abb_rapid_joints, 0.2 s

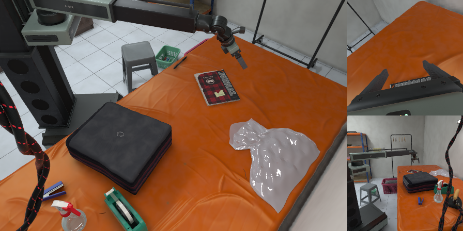R joints 19 372 19 -60 -35, 1037 -262 953, 56 11 -82, 20 -98 0, 110. Torso joints 664. Camera 651 -1316 1778, 3 64 -77, 100 -4 0
MoveAbsJ [19.0,372.2,19.2,-60.5,-35.5], vmax, fine, tool0;
g_MoveTo 110.0;
Set_torso [664.0];

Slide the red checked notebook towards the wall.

MoveAbsJ [19.0,372.4,19.3,-60.4,-35.5], vmax, fine, tool0;
Set_torso [636.2];
